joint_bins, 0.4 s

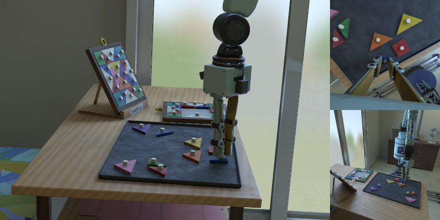R joints -13 57 107 0 16 53, 752 166 807, 0 0 -100, -65 -76 0, 25. Torso joints 242. Camera 863 1669 1293, 4 -97 -25, -100 -5 4

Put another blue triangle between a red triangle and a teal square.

128 129 128 128 126 128 36 128
